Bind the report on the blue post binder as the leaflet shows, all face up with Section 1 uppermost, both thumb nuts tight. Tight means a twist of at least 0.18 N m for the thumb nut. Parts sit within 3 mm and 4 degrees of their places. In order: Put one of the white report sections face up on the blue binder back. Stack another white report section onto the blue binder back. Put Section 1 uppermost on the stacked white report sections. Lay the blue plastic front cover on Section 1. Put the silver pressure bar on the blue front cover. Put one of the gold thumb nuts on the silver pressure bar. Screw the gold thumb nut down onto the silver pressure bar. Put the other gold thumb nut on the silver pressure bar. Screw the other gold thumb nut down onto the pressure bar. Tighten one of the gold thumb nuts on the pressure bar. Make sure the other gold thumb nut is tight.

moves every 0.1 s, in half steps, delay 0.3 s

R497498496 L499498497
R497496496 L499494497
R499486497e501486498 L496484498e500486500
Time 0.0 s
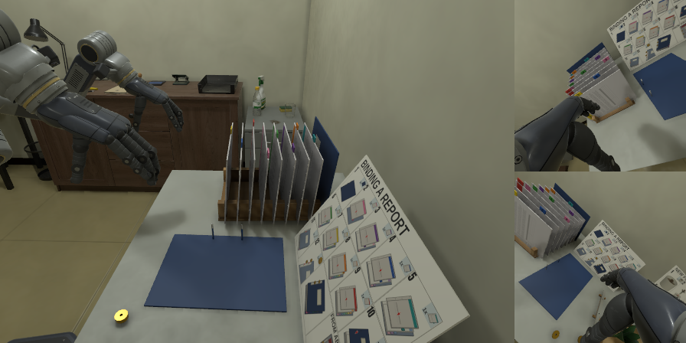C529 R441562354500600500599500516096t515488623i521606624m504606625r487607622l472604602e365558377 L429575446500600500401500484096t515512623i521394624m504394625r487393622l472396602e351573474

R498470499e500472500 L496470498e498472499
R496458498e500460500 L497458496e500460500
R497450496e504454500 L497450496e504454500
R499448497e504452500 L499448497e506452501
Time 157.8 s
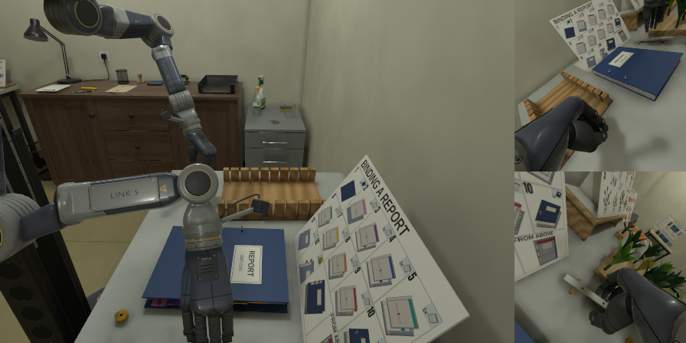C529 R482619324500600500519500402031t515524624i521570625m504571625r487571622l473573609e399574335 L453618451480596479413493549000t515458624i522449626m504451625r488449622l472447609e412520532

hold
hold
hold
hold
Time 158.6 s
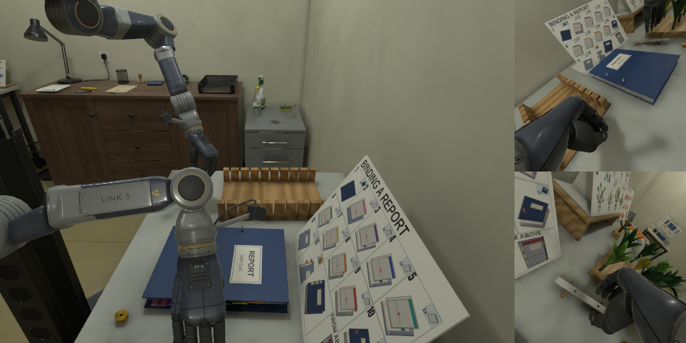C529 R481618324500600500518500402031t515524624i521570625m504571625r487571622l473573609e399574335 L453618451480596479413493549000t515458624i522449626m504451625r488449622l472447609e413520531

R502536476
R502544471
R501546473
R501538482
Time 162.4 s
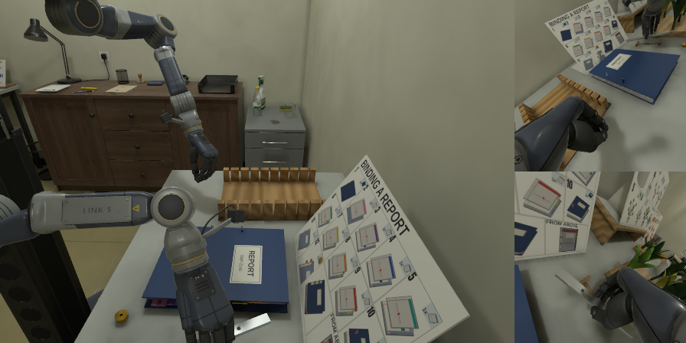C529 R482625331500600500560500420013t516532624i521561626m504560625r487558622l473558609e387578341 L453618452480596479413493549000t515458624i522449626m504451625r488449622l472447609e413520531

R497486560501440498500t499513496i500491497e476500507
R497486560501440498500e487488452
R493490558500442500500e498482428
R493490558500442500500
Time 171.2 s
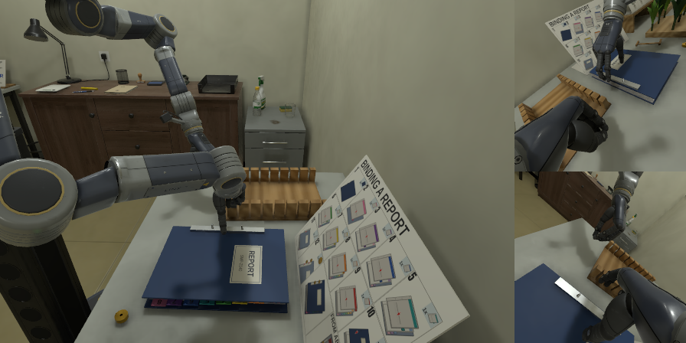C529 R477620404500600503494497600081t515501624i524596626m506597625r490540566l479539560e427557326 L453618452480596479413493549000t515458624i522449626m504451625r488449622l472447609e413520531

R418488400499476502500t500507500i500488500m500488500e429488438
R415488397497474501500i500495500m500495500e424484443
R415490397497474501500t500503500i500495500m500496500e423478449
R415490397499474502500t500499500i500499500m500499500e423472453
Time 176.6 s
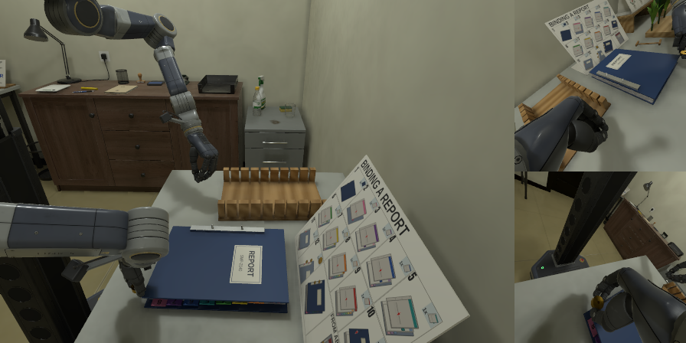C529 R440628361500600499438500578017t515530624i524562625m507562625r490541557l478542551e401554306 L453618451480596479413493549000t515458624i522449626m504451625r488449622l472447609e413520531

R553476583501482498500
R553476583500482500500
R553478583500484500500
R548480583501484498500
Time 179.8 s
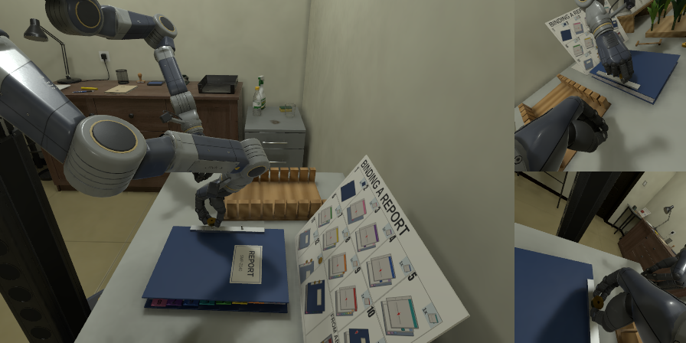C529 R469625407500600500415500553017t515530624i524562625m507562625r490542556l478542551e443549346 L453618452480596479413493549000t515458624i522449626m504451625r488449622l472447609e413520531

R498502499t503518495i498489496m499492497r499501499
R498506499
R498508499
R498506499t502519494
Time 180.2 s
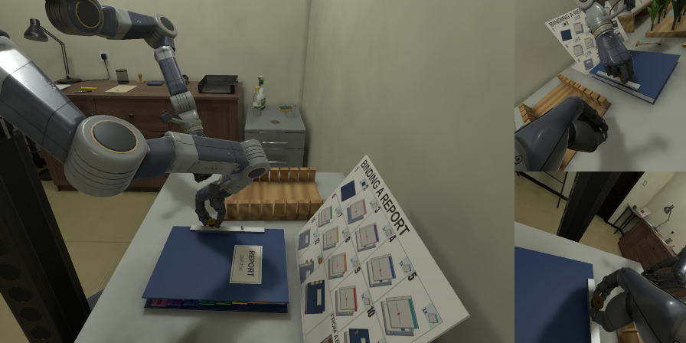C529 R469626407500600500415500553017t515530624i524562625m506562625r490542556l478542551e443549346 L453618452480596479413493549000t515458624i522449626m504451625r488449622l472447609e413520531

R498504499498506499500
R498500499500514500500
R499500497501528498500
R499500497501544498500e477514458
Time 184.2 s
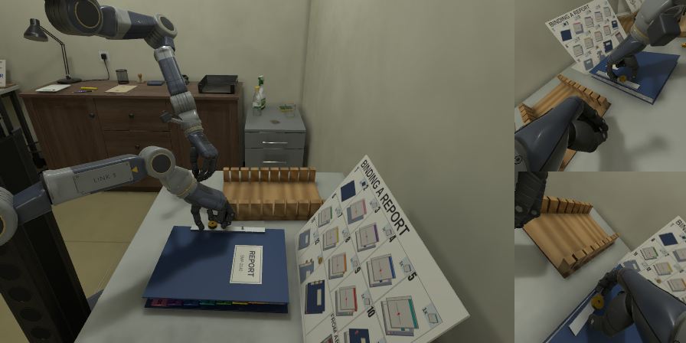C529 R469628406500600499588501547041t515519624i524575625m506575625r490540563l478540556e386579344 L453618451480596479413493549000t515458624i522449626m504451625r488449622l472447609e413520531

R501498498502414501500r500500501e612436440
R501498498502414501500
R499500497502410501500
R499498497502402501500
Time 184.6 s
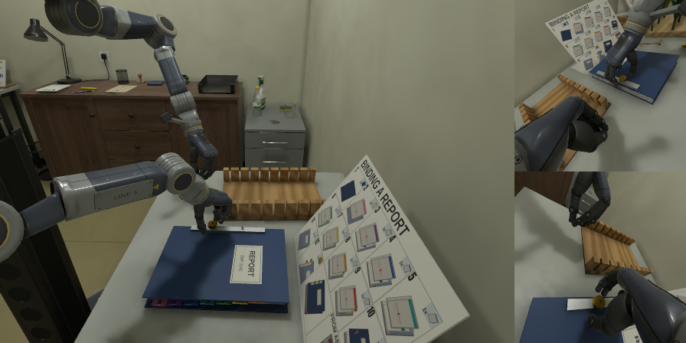C529 R469628406500600498547501588041t515518624i523575625m506575625r490540566l479539559e404570327 L453618452480596479413493549000t515458624i522449626m504451625r488449622l472447609e413520531

R498498499502398501500
R499498502501398503500t500502500i500499500m500498500
R497498501501396503500t500505500i500495500m500495500
R497498501502396501500e572456594
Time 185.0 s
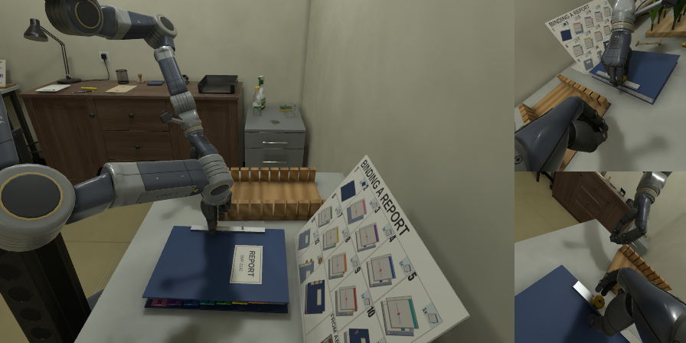C529 R469628406501600499476501597042t515518624i523575625m507575625r490540566l479539559e425559326 L453618452480596479413493549000t515458624i522449626m504451625r488449622l472447609e413520531

R498498499500414500500t500505500i500495500m500495500
R499498497500436500500i500499500m500498500
R498498499500458500500t499500500i500499500
R498498499501476498500t500503499i500498499m500498499
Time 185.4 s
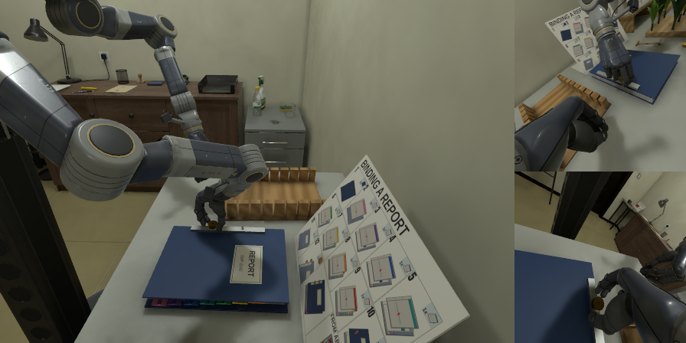C529 R469627407500600500415500552033t515523624i523570625m507571625r490540566l479539559e442550344 L453618452480596479413493549000t515458624i522449626m504451625r488449622l472447609e413520531

R497500496501488498500t500501500i500499500m500499500
Rt500504500i500496500m500495500
hold
Rt500504500i500496500m500495500
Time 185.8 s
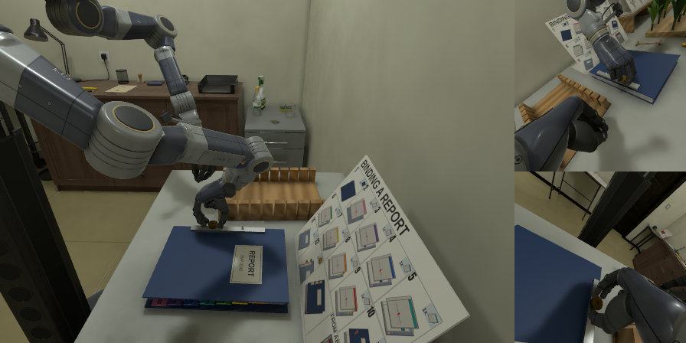C529 R469627407500600501403500526027t515526624i523568625m507568625r490540566l479539559e447547355 L453618452480596479413493549000t515458624i522449626m504451625r488449622l472447609e413520531

R498500499498504499500t500499500i500496500m500495500
R498498499500510500500i500496500m499500500
R499498497500524500500t500501500i501500500m500499500
R499500497500540500500t501510498i500497499m500495498r500500499l500500499e488508464
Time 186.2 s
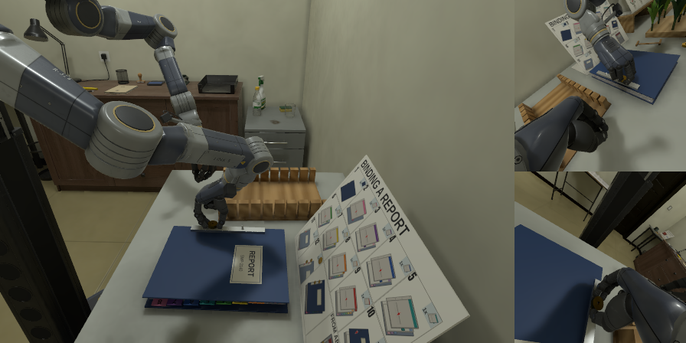C529 R469627407500600500404500527021t515527625i523564625m507564626r490540566l479539559e447547355 L453618452480596479413493549000t515458624i522449626m504451625r488449622l472447609e413520531

R499500497500562500500t501516496i499494498m500492497r500500497l501500497
R497500496500584500500
R497500496501594498500t502515496i499494498m499492497r500500497l501501497e439536412
R496498498501598498500t503516495i498493498m499490496r500500497l501500497
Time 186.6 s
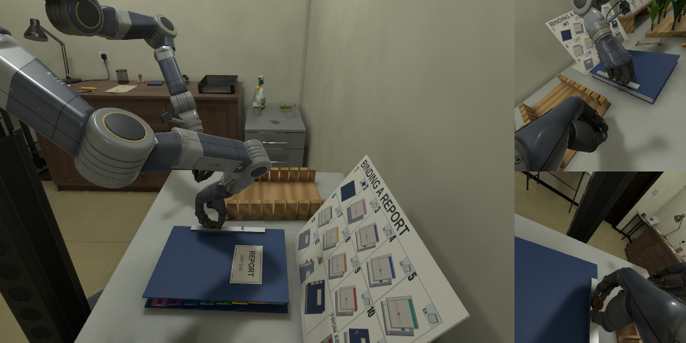C529 R469627407500600499412500548019t515529624i524563625m507563626r490540565l479539559e445548350 L453618452480596479413493549000t515458624i522449626m504451625r488449622l472447609e413520531

R496500498500598500500t503518494i498492497l500500498
R497500496500598500500m500489495r500500497l500500498e421532448
R497500496500594500500i499491497l500500498
R496500498501590498500t503517495r500501497l500501498
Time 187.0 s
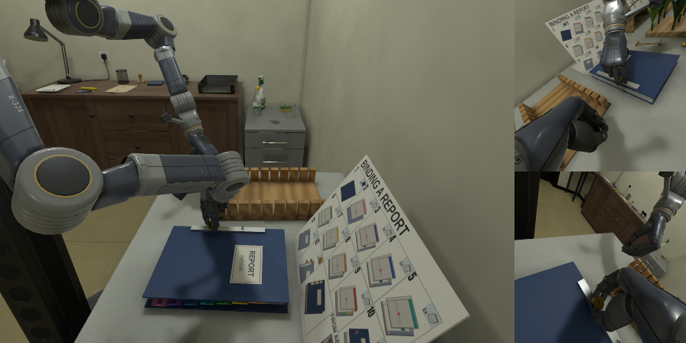C529 R469627407500600499467501594017t514530624i524562625m506563626r490540561l479539555e432556332 L453618452480596479413493549000t515458624i522449626m504451625r488449622l472447609e413520531

R496500498498588499500
R496500500500586500500
R496500500498586499500r500501499l500501499
R496500498498588499500
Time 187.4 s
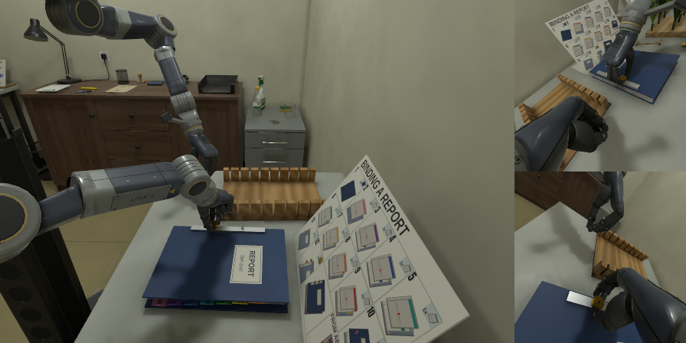C529 R469628407500600500537500593017t515531624i524563625m507563625r490540558l479540552e414563323 L453618452480596479413493549000t515458624i522449626m504451625r488449622l472447609e413520531

R496500498498590499500
R496500498497592501500r499501499l500501499
R498498499497596501500
R498498499497598501500
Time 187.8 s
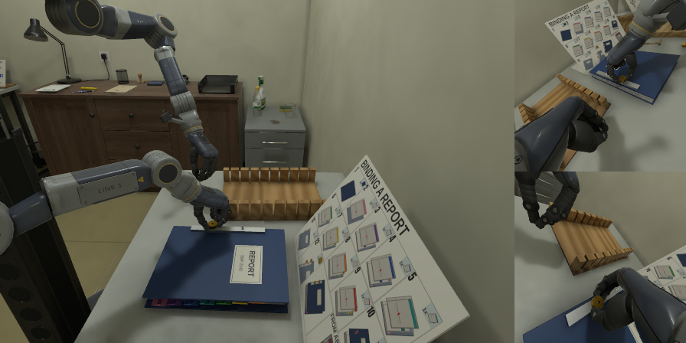C529 R469628407500600501587500550017t515530624i524562625m507563625r490541557l478541551e391576337 L453618452480596479413493549000t515458624i522449626m504451625r488449622l472447609e413520531

R496500498496594500500e458484661
R495498497496576500500
R496498498498556499500
R496498498498534499500t502516495i499494498m499492497r500501499
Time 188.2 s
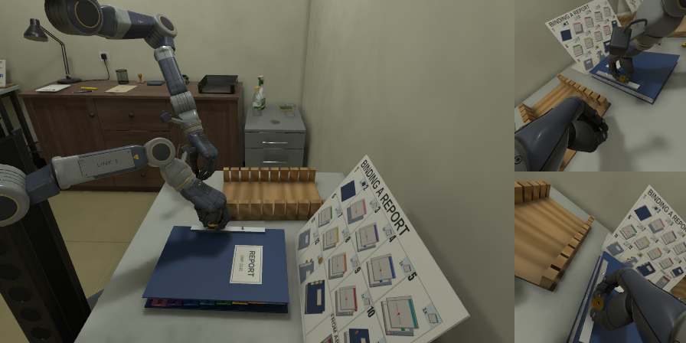C529 R469628407500600502598501478017t515529624i524562625m507562625r490542556l478542551e377580366 L453618452480596479413493549000t515458624i522449626m504451625r488449622l472447609e413520531

R496498498498518499500t502513496i499496499m499494498
R496498498498508499500
hold
Rt501513496i499494498
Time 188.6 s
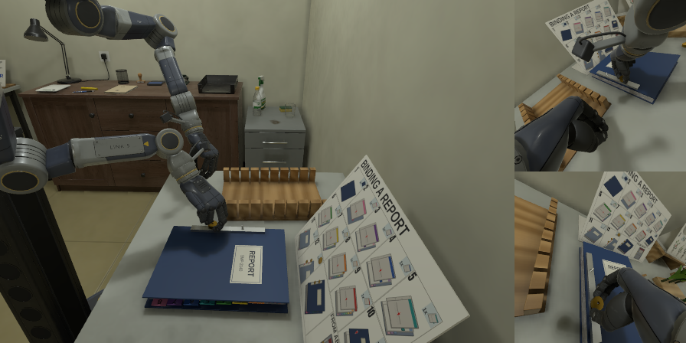C529 R469627407500600500583500444018t515529624i524562625m506562625r490542556l478542551e375575386 L453618452480596479413493549000t515458624i522449626m504451625r488449622l472447609e413520531

hold
Rt501510498i499496499m500495498
Rt500503499i500499499m500498499
Rt500499500i500501500m500501500
R496498498502494501500t500498500i500502500m500502500
R498500499502486501500t500497500i500503500m500503500
R498500499500472500500t500496500i500504500m500504500
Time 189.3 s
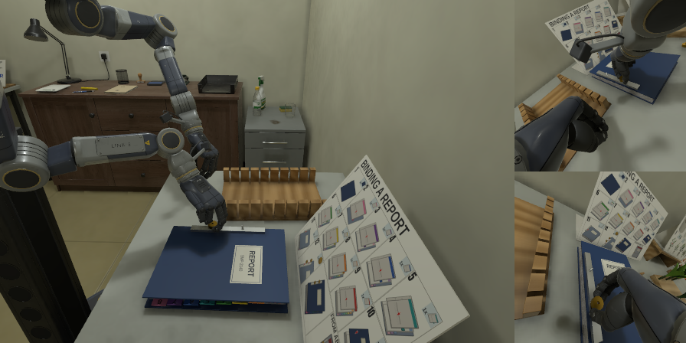C529 R469627407501600500582499443019t515528624i524563625m506563626r490543555l478542551e375575388 L453618452480596479413493549000t515458624i522449626m504451625r488449622l472447609e413520531

R497500496500456500500t500491500i500510500m500511500r500499504l501498504
R497500496500432500500t500493500l500499503e513526389
R499498497500412500500r500498506l501498506
R498498499500402500500r500499503l500499503e554508343
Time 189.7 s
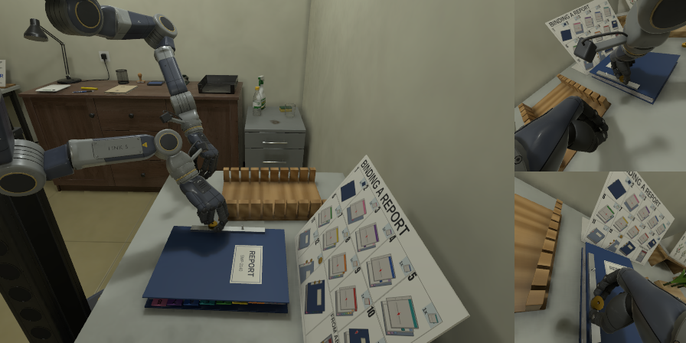C529 R469628407500600500588500453026t515525624i524566625m506566626r490543555l478542551e374576384 L453618452480596479413493549000t515458624i522449626m504451625r488449622l472447609e413520531

R498500499502402501500l500500503
R495502497501406503500r500500502l500500502e566478383
R497498501502410501500
R498498499502412501500r500500502
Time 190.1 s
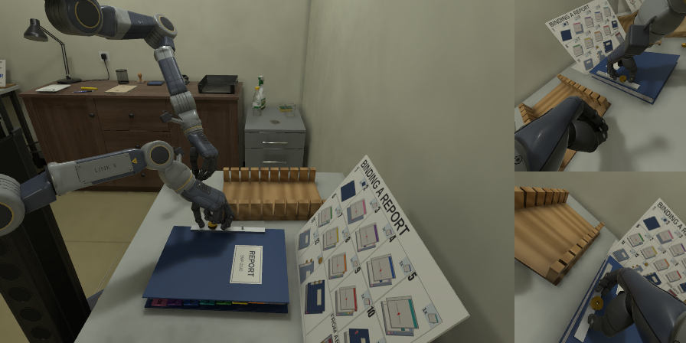C529 R469628406500600499597500522042t515519624i524575625m506576626r490541562l478539556e384579348 L453618452480596479413493549000t515458624i522449626m504451625r488449622l472447609e413520531

R499498497502416501500r500500502l501500501
R500498496502418501500r500500502
R499498497502418501500l501500501e596438475
R499500497502416501500
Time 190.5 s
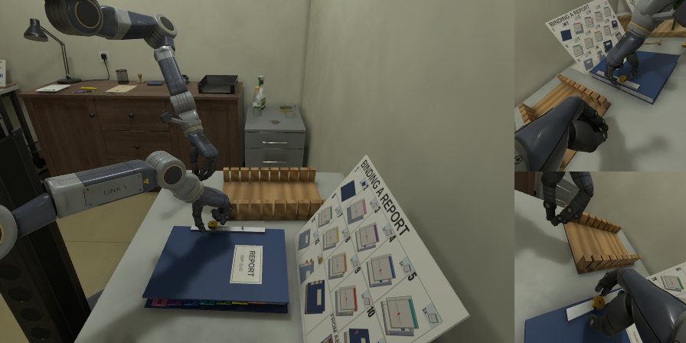C529 R469628407500600499567501574042t515518624i524575625m506576626r490541564l478539558e400572330 L453618452480596479413493549000t515458624i522449626m504451625r488449622l472447609e413520531

R498500499502410501500
R500498500502404501500
R500498500502402501500
R498498499502402501500t500505500i499496500m500494499
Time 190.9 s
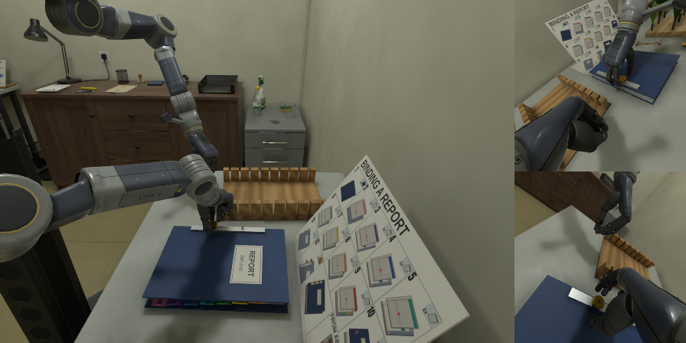C529 R469628406500600499509501600042t515518624i524575625m506576626r490541566l479539559e421559323 L453618452480596479413493549000t515458624i522449626m504451625r488449622l472447609e413520531

R497498501500402500500e570460588
R497498501500408500500i500496500m500495500
R498498499500426500500t500504500i500496500m500497500
R496498498500448500500t500504499i500498500
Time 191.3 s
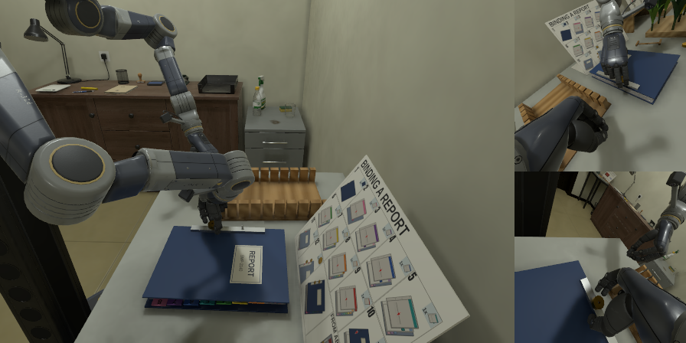C529 R469628406500600500439500579040t515519624i524574625m506574625r490541566l479539559e437552336 L453618452480596479413493549000t515458624i522449626m504451625r488449622l472447609e413520531

R497500496500468500500t500502500i500499500
R499500497500482500500t500503500i500499500m500498500
R499500497498492499500t500509498i499495499m500495499r500500498l500500498
Rt501517495i499491498m500491497r500500497
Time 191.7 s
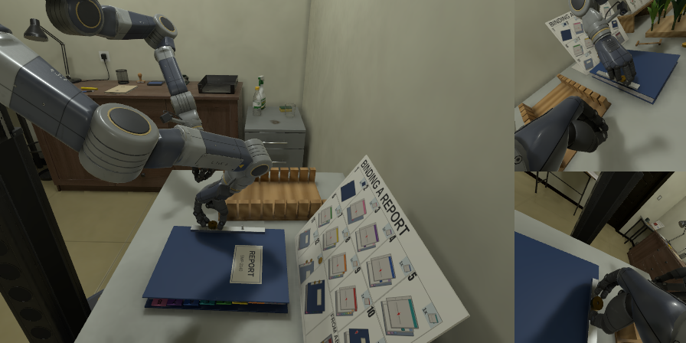C529 R469627407500600500405500531028t516526624i524569625m506569625r490541566l479539559e447546354 L453618452480596479413493549000t515458624i522449626m504451625r488449622l472447609e413520531

R496498498500500500500t501517495i499492498m500492497r500500497l501500497
Rt501516495i499493498m500493497r500500497
R496498500500506500500m500493498r500500497l501500498
R496498500500516500500t502516495r500500497l500500498
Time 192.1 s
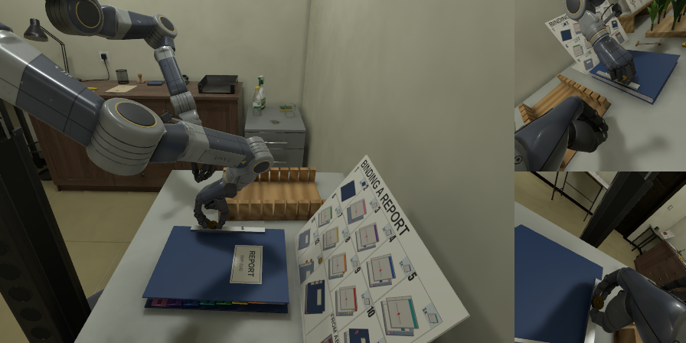C529 R469628407500600500403500525020t515530623i523565624m506565624r490541564l479539558e447545355 L453618452480596479413493549000t515458624i522449626m504451625r488449622l472447609e413520531

R496498498500532500500l500500498e494504469
R496498498500548500500r500501497l500500498
R496498498501570498500l500501498
R496498498501590498500e450532411
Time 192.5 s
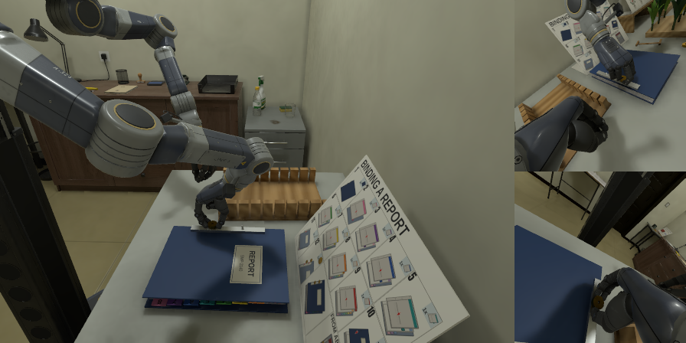C529 R469628407500600500405500531018t515530623i523564624m506564624r490540560l479540555e447546354 L453618452480596479413493549000t515458624i522449626m504451625r488449622l472447609e413520531

R496498498500598500500r500501498l500501498
R496498498502598501500e428534422
R496500498501598498500
R498500499499598497500m500492497r499502499l500501499
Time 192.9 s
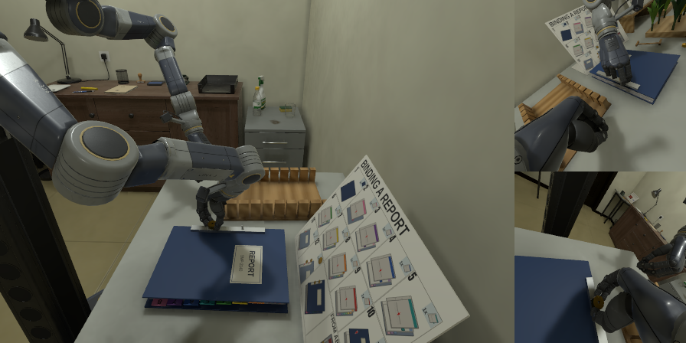C529 R469628406500600499432501574018t515530623i523564624m506564624r490541558l479540553e440551338 L453618452480596479413493549000t515458624i522449626m504451625r488449622l472447609e413520531

R498500499500592500500e433524464
R496500498500586500500
R496500500501584498500
R497500501501582498500e398568540
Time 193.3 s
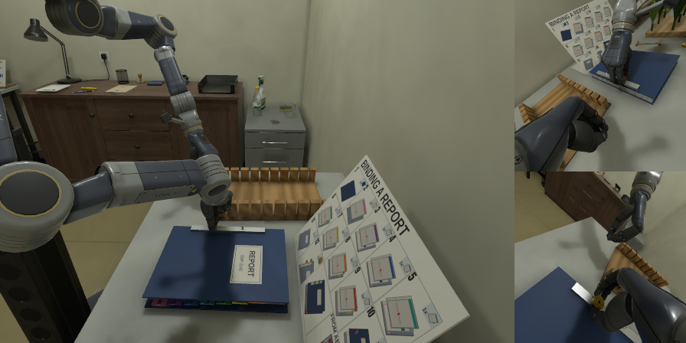C529 R469628406500600499501501600018t515530623i523564624m506564624r490542556l478541551e423558324 L453618452480596479413493549000t515458624i522449626m504451625r488449622l472447609e413520531

R498500499500582500500
R498500499498586499500
R498500499496590500500
R498498499497596501500
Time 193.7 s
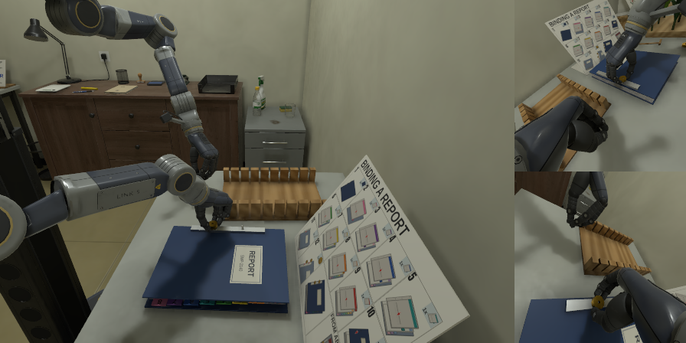C529 R469628407500600501562500579018t515531623i523564624m506564624r490543556l478542550e405568325 L453618452480596479413493549000t515458624i522449626m504451625r488449622l472447609e413520531

R499498497498598499500
R499500497496596498500
R497500496497590501500e452478672
R496498498497572501500
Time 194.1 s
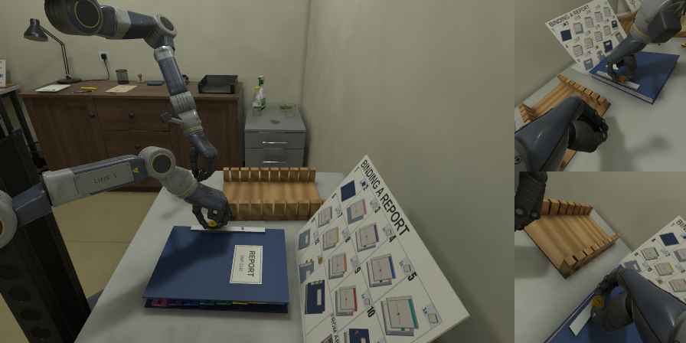C529 R469628407499600501599500512018t515530623i523564624m506563624r490543556l478542550e380580357 L453618452480596479413493549000t515458624i522449626m504451625r488449622l472447609e413520531

R498498499496552500500
R497498496498532499500
R497498496500518500500
hold
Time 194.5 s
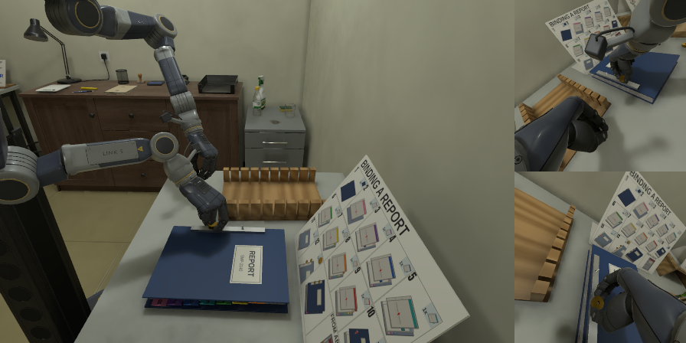C529 R469628407500600501590501457018t516530623i523564624m506563624r490543556l478542550e374576382 L453618452480596479413493549000t515458624i522449626m504451625r488449622l472447609e413520531

R499498497498502499500
hold
hold
R497498496t502512497i500496499m499495498
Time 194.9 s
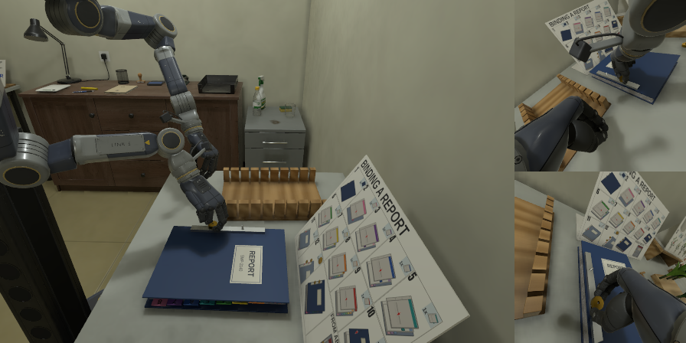C529 R469628407500600500582500442018t515530623i523564624m506563624r490543556l478542550e374574390 L453618452480596479413493549000t515458624i522449626m504451625r488449622l472447609e413520531

R497498496500498500500t500504500i500499500m500499500
R497500496499492502500t500499500i500501500m500501500
R496500498499484502500t500498500i500502500m501502500
R496500498500472500500t500497499i500504500m500504500
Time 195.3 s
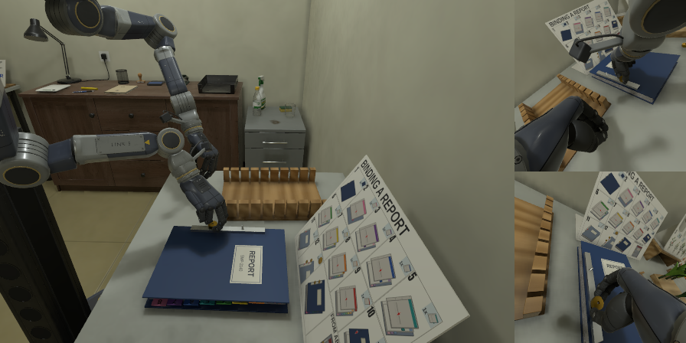C529 R469628407501600500581500442019t516529624i523564624m506563624r490543556l478542550e374574390 L453618452480596479413493549000t515458624i522449626m504451625r488449622l472447609e413520531

R497500496500456500500t500496500i500505500m500506500e498522433
R497502496500434500500t500492500i500507500m500509500r500499502l500499501
R498500499502416501500i500506501r500498506l501498505
R500496500502412501500i500505501r500498504l501497505e560514335
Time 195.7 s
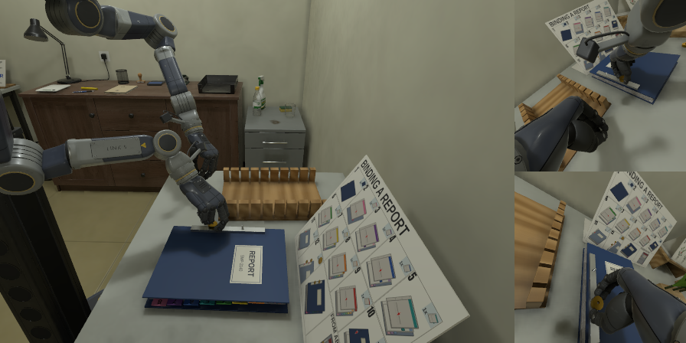C529 R469628407500600500590500456025t516526624i523567624m506567625r490543556l478542550e373575386 L453618452480596479413493549000t515458624i522449626m504451625r488449622l472447609e413520531

R498498499500414500500t499498501m500502501r500498506l501499505e563498359
R495502497501416503500r500499505l500500504
R495502497502414501500
R496498500502412501500r500500502
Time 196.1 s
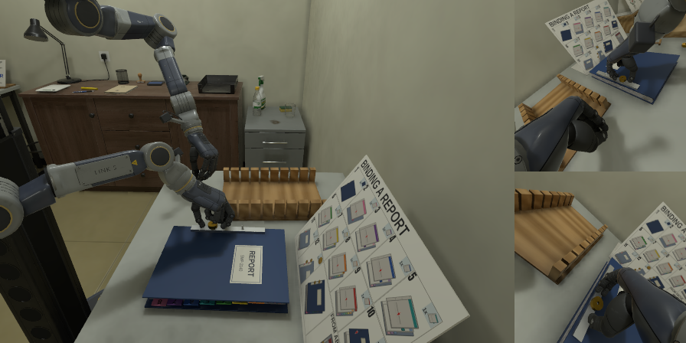C529 R469628407500600499597500525041t515519624i523575625m507575625r490541561l478539556e384580349 L453618451480596479413493549000t515458624i522449626m504451625r488449622l472447609e413520531

R499498497502416501500r500500501l501500501
R501498498502418501500
R499500497502418501500e603430461
R499500497502416501500
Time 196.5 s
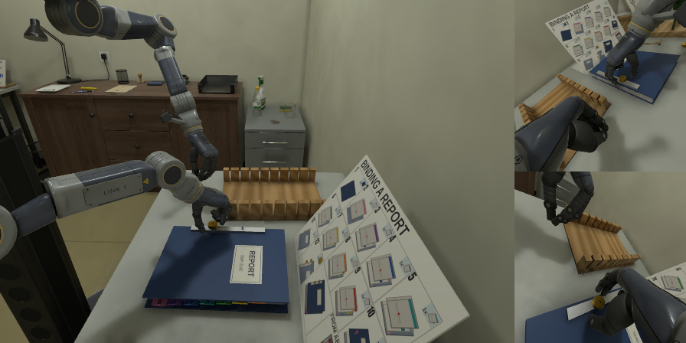C529 R469628407500600499567501574042t515518625i523575625m506575626r490540565l478539559e397574332 L453618452480596479413493549000t515458624i522449626m504451625r488449622l472447609e413520531

R499500497502412501500
R498498499502406501500
R498498499502402501500
R498498499502402501500t500502500i500499500m500499500
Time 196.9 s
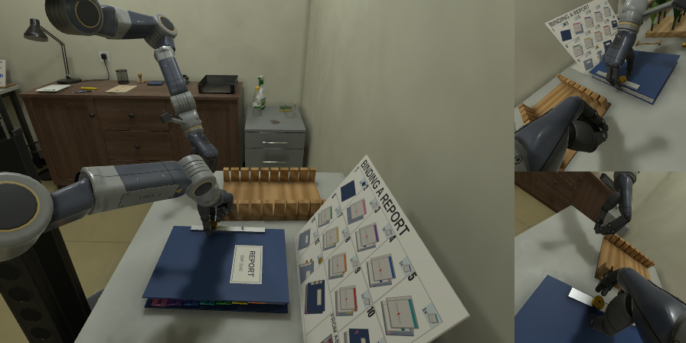C529 R469628406501600499509501600042t515518625i523575625m506575626r490540566l479539559e420559322 L453618452480596479413493549000t515458624i522449626m504451625r488449622l472447609e413520531

R500498500500402500500t500506500i500495500m500494500
R498500499500402500500t500506500e566462595
R497498501500416500500t500505500i500495500m500495500
R498498499500438500500t500505499i500498500m500498499
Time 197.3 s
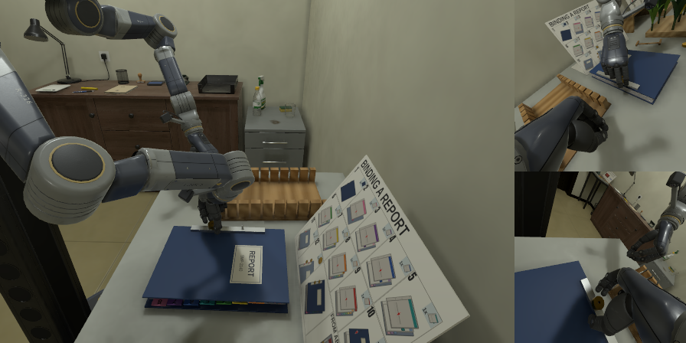C529 R469628406500600500432500573038t515521625i523573625m506573626r490540566l479539559e439551339 L453618452480596479413493549000t515458624i522449626m504451625r488449622l472447609e413520531

R497500496500458500500t501511497i500495499m500495498r500500498l500500498
R499498497498476499500t500501500i500499500m500499500r500500501l500500501
R498498499498488499500t500498500i500496500m500496500r500500501
R496500498m500497501l500500501
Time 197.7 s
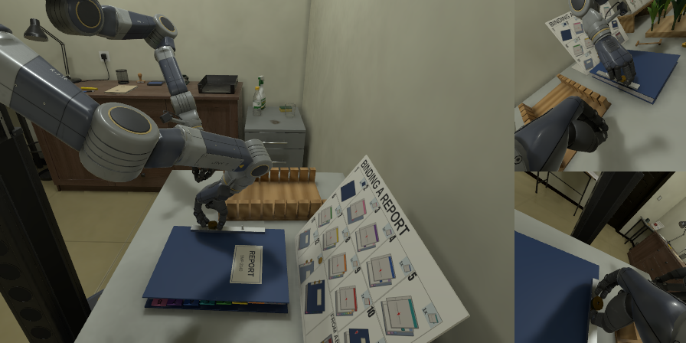C529 R469628407500600501405500531025t515528624i523568625m506568625r490540565l479539559e447546353 L453618452480596479413493549000t515458624i522449626m504451625r488449622l472447609e413520531

Ri500496500m500496500
Ri500496500m500495500
R499500497500504500500i500495500m500501500
R499500497500510500500t500504499i500499499m500498499
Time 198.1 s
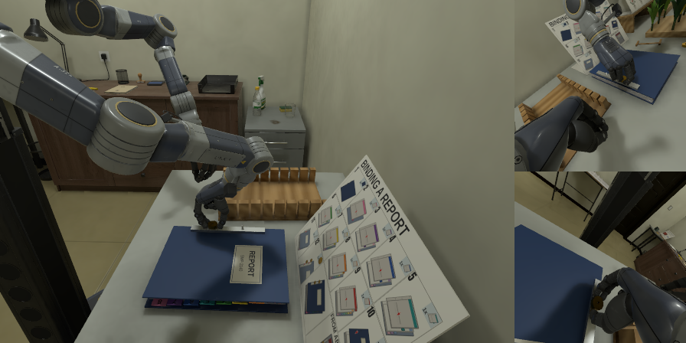C529 R469628407500600500403500525023t515526624i523564625m506564625r490540566l478539560e447545355 L453618452480596479413493549000t515458624i522449626m504451625r488449622l472447609e413520531

R499500497500524500500t501512498i499496498m499495498r500500497l501500498
R499498497500538500500t502518495i499492497m499491496e490508460
R499498497501558498500t501511497i499494498m500493497r500500497l501500497
R496500498501580498500t502511497i499493498m500493497r500500497
R496498498500594500500t502512497i499492498m500492497l501500498e443530412
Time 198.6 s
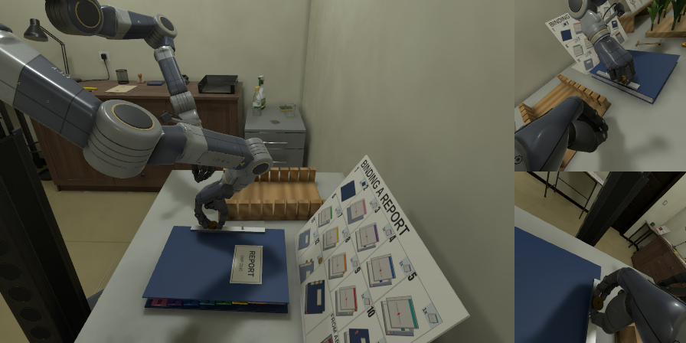C529 R469628407500600500406500534020t515528624i523563625m506563625r490540565l479539559e446546353 L453618452480596479413493549000t515458624i522449626m504451625r488449622l472447609e413520531

R497498496500598500500t503515496i499492498m500491497r500500497l500500498
R497500496501598498500t503517495i498491497m500490496l500500498e428530427
R497500496501598498500r500501497l500500498
R497500496500594500500r500501497l500501498
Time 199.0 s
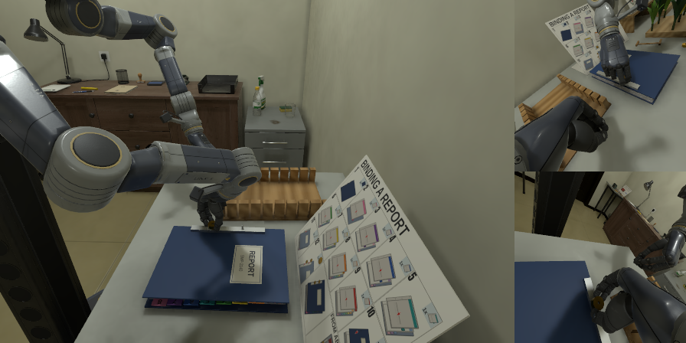C529 R469628407500600499448501585018t514529623i524562625m506563625r490540561l479539555e434553332 L453618452480596479413493549000t515458624i522449626m504451625r488449622l472447609e413520531

R497500496500590500500t504516495l500501498
R496500498500586500500
R496500498500582500500m499489496r500501499l500501499
R496500498498582499500
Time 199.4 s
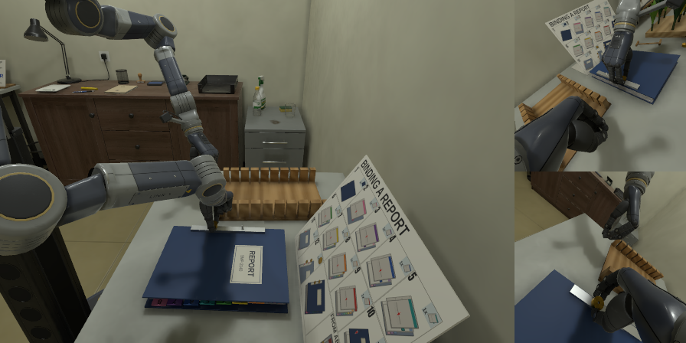C529 R469628407500600499518501598018t514530623i524562625m507563625r490541558l478540553e418560322 L453618452480596479413493549000t515458624i522449626m504451625r488449622l472447609e413520531

R496500498498584499500
R496500498498588499500r500501499l500501499
R496500498497590501500
R496498498497592501500
